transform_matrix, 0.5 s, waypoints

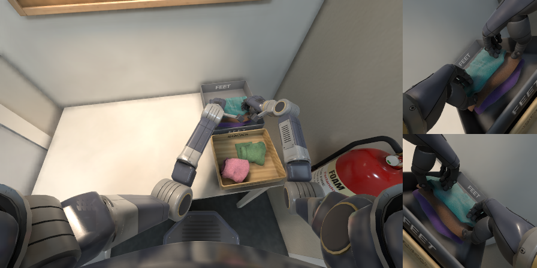R 625 -227 872, 20 10 -97, 87 43 23, 30, tips 15 24 124, 21 69 125, 4 69 125, -12 70 122, -27 72 109. L 612 -93 874, 21 -6 -98, -95 23 -22, 31, tips 15 -24 124, 21 -70 126, 4 -70 125, -12 -70 122, -28 -71 109. Base. Head 0 58. Camera 103 -2 1507, 53 0 -85, 0 -100 0
right matrix: -0.440 0.875 0.202 0.625 0.898 0.428 0.102 -0.227 0.003 0.227 -0.974 0.872; gripper: 0.030; thumb: 0.015 0.024 0.124; index: 0.021 0.069 0.125; middle: 0.004 0.069 0.125; ring: -0.012 0.070 0.122; little: -0.027 0.072 0.109
left matrix: -0.236 -0.948 0.214 0.612 -0.972 0.229 -0.057 -0.093 0.005 -0.222 -0.975 0.874; gripper: 0.031; thumb: 0.015 -0.024 0.124; index: 0.021 -0.070 0.126; middle: 0.004 -0.070 0.125; ring: -0.012 -0.070 0.122; little: -0.028 -0.071 0.109
base: 0.000 0.000 0.000
head: -0.001 1.012

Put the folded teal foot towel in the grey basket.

right matrix: -0.441 0.875 0.202 0.615 0.898 0.429 0.102 -0.227 0.003 0.226 -0.974 0.903; gripper: 0.031; thumb: 0.015 0.023 0.124; ring: -0.013 0.069 0.121; little: -0.028 0.072 0.109
left matrix: -0.236 -0.948 0.214 0.602 -0.972 0.229 -0.057 -0.092 0.005 -0.222 -0.975 0.907; index: 0.021 -0.070 0.125; ring: -0.013 -0.070 0.121
